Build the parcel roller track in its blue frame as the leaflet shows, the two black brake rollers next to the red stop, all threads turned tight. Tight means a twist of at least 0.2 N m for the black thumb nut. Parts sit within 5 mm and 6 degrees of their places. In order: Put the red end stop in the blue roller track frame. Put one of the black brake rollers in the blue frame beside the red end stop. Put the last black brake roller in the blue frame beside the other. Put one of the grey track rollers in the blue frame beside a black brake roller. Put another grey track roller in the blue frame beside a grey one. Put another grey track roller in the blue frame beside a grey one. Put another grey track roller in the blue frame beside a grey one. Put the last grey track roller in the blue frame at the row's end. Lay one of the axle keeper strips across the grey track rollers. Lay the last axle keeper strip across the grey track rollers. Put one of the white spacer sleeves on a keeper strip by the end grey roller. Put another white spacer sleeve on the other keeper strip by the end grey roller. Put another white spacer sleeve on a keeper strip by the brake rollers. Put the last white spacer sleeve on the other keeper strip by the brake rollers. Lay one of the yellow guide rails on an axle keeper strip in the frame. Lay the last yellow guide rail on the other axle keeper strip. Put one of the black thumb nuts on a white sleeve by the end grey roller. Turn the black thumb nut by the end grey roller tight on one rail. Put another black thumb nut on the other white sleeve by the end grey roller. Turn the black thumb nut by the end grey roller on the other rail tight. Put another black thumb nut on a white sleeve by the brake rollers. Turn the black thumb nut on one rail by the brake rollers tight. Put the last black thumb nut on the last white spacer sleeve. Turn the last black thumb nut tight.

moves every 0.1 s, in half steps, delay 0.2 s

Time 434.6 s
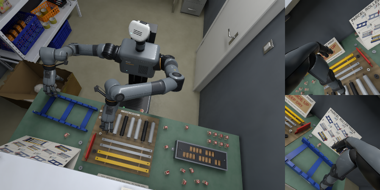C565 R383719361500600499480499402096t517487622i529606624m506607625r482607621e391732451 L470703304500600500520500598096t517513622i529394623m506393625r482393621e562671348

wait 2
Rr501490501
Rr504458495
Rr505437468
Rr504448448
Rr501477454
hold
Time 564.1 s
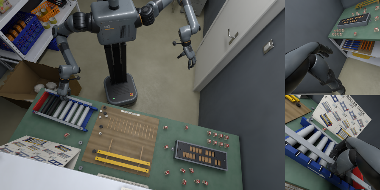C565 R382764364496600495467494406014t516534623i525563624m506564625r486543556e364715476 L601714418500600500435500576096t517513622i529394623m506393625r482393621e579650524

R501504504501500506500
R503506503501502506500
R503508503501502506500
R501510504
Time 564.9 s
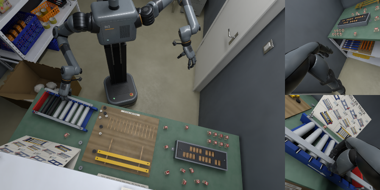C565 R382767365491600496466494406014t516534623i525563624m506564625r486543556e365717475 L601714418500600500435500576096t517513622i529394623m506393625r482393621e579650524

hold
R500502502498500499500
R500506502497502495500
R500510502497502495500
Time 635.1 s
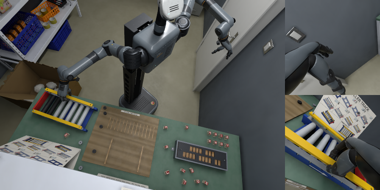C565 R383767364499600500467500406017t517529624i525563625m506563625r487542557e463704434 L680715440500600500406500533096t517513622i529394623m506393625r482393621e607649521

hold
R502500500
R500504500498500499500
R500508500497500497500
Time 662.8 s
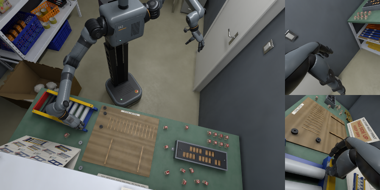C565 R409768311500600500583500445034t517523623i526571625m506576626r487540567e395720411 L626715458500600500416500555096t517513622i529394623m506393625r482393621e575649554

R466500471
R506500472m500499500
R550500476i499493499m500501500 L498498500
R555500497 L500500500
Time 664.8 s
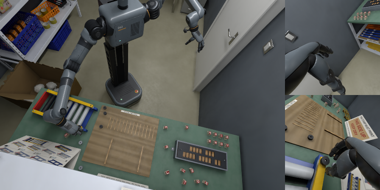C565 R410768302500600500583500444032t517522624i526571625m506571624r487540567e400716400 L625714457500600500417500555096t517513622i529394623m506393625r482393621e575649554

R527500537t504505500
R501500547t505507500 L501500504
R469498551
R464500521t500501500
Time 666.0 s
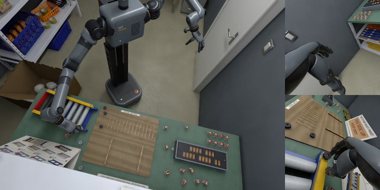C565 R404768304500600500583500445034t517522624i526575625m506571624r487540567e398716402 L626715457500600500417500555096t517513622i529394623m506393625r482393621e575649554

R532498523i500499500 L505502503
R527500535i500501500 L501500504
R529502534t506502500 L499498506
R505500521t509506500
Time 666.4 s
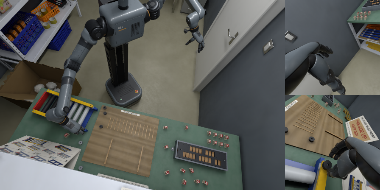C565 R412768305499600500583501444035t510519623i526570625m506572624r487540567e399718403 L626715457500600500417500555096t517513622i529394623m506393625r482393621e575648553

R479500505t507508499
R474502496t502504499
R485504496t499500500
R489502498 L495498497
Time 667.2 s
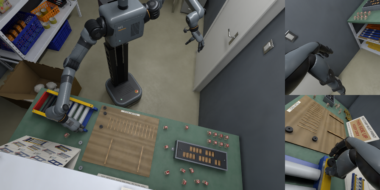C565 R410769308500600500583500444033t518522623i526571625m506572624r487540567e397719407 L625714458500600500416500555096t517513622i529394623m506393625r482393621e575648554

R500498500t499508500i499491500m500492500 L500500498
Rt500512500i499489500m500488500
Rt501505499i500497499m500498499
R500498502t502517495i499493497m500493497r500500498
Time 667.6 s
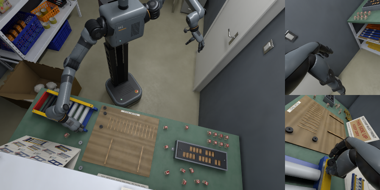C565 R410768308500600500583500444023t516526624i525566625m506567625r487540567e397719407 L626715458500600500417500555096t517513622i529394623m506393625r482393621e575648554

Rt504531487i499485494m500486493r500500497
Rt505537482i498480492m500481491
Rr500500497
R500496500500502500500t504536482i498480492m500480491r500500497
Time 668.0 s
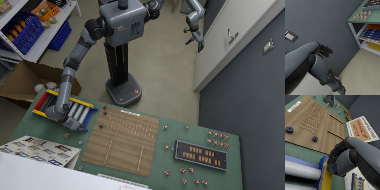C565 R410768308500600500583500444016t517532623i525563624m506565624r487540564e397719407 L626715458500600500417500555096t517513622i529394623m506393625r482393621e575648554

R502496500500516500500r500500497
R501496498500530500500r500500497
R501496498498538500500r500500497
R501496498498540500500
R501496496500540500500i499483493r500501498
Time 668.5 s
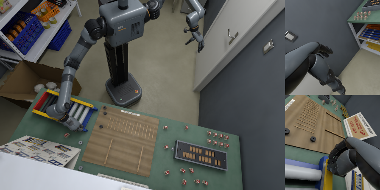C565 R410768308500600501576500435015t516532623i525562624m506565624r487540561e397721410 L626715458500600500417500555096t517513622i529394623m506393625r482393621e575648554

R501496496500540500500t508535483
R499496496498540500500
R499496496498540500500t508535484i499485494m500481491r500501499
R499496496500540500500
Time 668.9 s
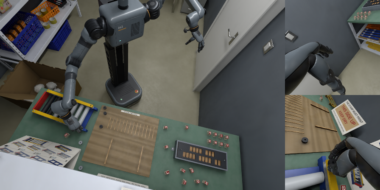C565 R410768308500600501554500416015t514531623i525561624m506565624r487541558e397725416 L626715458500600500417500555096t517513622i529394623m506393625r482393621e575648554

R499496496500540500500t508534484r500501499
R499496496499540502500t509533485
R499496496499540502500i499485495
R499496496500540500500
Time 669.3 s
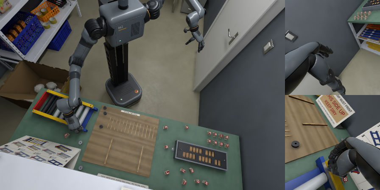C565 R411768308501600501528500404015t514531623i525561624m506565624r487542557e400729419 L626715458500600500417500555096t517513622i529394623m506393625r482393621e575648554

R499496496500540500500
R500496498500540502500
R500496498500542502500t508532486i499487495m500482492
R498496499500542500500t508531487i499488495
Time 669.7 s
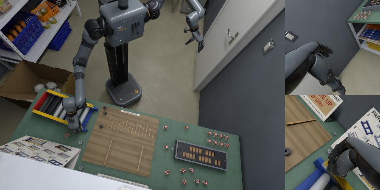C565 R411769308501600500499500400015t515531623i525560624m506565624r486542557e406733421 L626715458500600500417500555096t517513622i529394623m506393625r482393621e575648554

R498496499498538500500t509530487m500483492
R498496499499530502500
R498496500500520502500i499489496
R498496500500516500500
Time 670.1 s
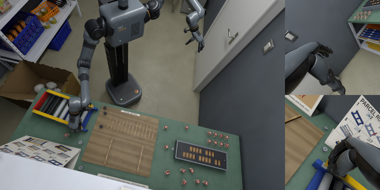C565 R411769307501600500471500404015t514531623i525560624m506566624r486543557e412736420 L626715458500600500417500555096t517513622i529394623m506393625r482393621e575648554

R498496500500514500500
R498496500500514500500
R498496500500514502500
R496496501500514502500
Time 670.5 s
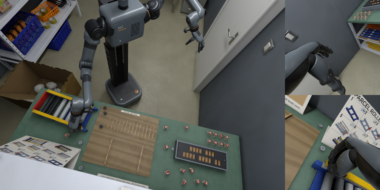C565 R411769307501600500459500409015t514531623i525560624m506566625r486542557e415737419 L626715458500600500417500555096t517513622i529394623m506393625r482393621e575648554

R496496501500516500500
R496496501500516500500
R496496501500514500500
R496496501500514502500
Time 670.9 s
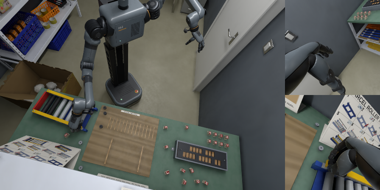C565 R411769307501600500450500413015t514531623i525560624m506566625r486542557e418737418 L626715458500600500417500555096t517513622i529394623m506393625r482393621e575648554

R496496501500516502500t510530487i499490496m500482491
R496496501500516500500
R496496501500514500500
R496496501502514500500t511531487m500481491
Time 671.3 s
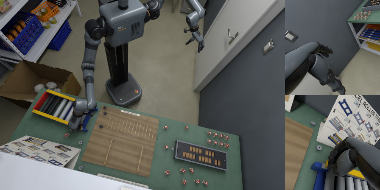C565 R411769307500600500442500418015t514531623i525559624m506566625r486542557e420738416 L626715458500600500417500555096t517513622i529394623m506393625r482393621e575648554

R497496503502516500500
R497496503500516500500t510532486i499489496
R500500502500494500500
hold
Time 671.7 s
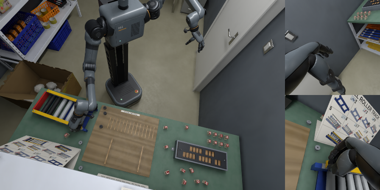C565 R411769307501600500435501424015t516531623i525559624m506566624r486542557e422738415 L626715457500600500417500555096t517513622i529394623m506393625r482393621e575648554

R499498502
hold
hold
Rt505517495i500494498m500490496
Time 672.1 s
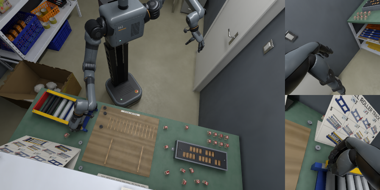C565 R411769307501600500437501422015t517531623i525560624m506566624r486542557e421738415 L626715458500600500417500555096t517513622i529394623m506393625r482393621e575648554

Rt501500500i500500501m500499500
Rt500499500i500501500m500501500
Rt500499500i500502500m500501500
Rt500499499i500502499m500502499
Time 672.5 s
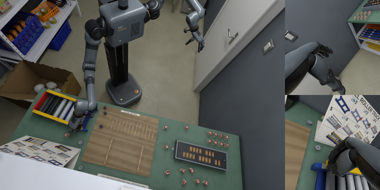C565 R411769307501600500437501422018t516529623i525561625m506567625r486542557e421738415 L626715458500600500417500555096t517513622i529394623m506393625r482393621e575648554

Rt501498500i500503500m500502500
Rt501492500i501509500m500507500r500499504
Rt501493500i501510500m500505500r500498506
Rt500496500i501506500m500502500r500498507
Rm500498500r500499505
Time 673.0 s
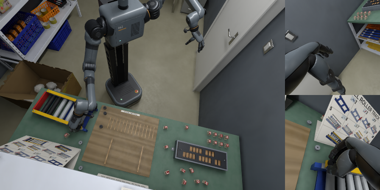C565 R411769307501600500437501423025t517526623i525565624m506571624r487542557e421738415 L626715458500600500417500555096t517513622i529394623m506393625r482393621e575648554

R500492500r500500504
R500478500
R504464501500494500500
R515458503500482500500r500500501
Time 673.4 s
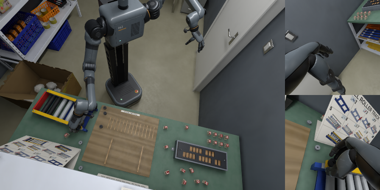C565 R411768307501600500437501423033t517522623i526572624m506572624r487540565e421738415 L626715458500600500417500555096t517513622i529394623m506393625r482393621e575648554

R524466505500474500500
R528484506500468500500
R531496507500466500500
R532500507500464500500
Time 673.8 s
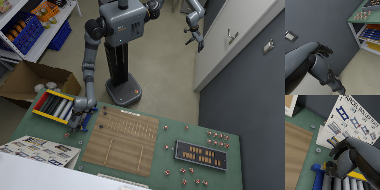C565 R414760307501600500446501416033t517522623i526572624m506571624r487540566e420737415 L626715458500600500417500555096t517513622i529394623m506393625r482393621e575648554

R532500505500464500500
R532500505500464500500
R532500507500464500500
R533500509500464500500
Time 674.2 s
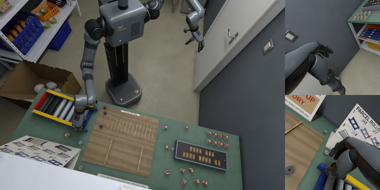C565 R420760309500600500470500405033t517522623i526572624m506571624r487540567e417737418 L626715458500600500417500555096t517513622i529394623m506393625r482393621e575648554

R532500507502464500500
R531500507501466498500
R531500507500466498500
R531500507500464500500
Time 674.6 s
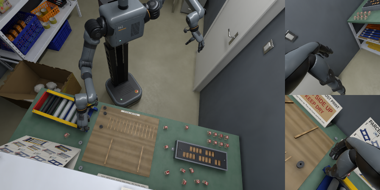C565 R428760310500600501496501400033t517522623i526572624m506571624r487540567e414736419 L626715458500600500417500555096t517513622i529394623m506393625r482393621e575648554

R532500505500464500500
R532500507500464498500
R531502507500464498500
R531506507500466500500
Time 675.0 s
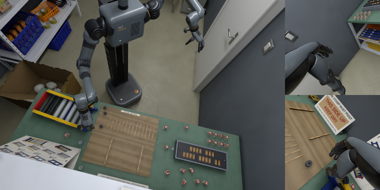C565 R434760311500600500523501403033t517522623i526572624m506571624r487540567e411735419 L626715458500600500417500555096t517513622i529394623m506393625r482393621e575648554

R530520505500468500500
R528540506500468500500
R522560505500474498500
R513572503500484498500
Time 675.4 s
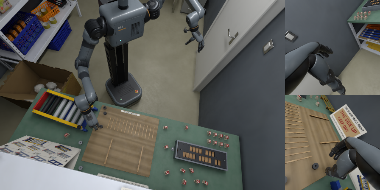C565 R441762312499600500547500412033t517522623i526572624m506571624r487540567e409733418 L626715458500600500417500555096t517513622i529394623m506393625r482393621e575648554

R507568504500492500500
R503552503
R500532502
R500514500
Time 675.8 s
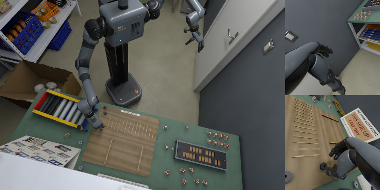C565 R445776313500600500559500419033t517522623i526572624m506571624r487540567e410734418 L626715458500600500417500555096t517513622i529394623m506393625r482393621e575648554

hold
hold
R500508498t500501500i500499500m500499500
R500520498501500498500t500504500m500498500
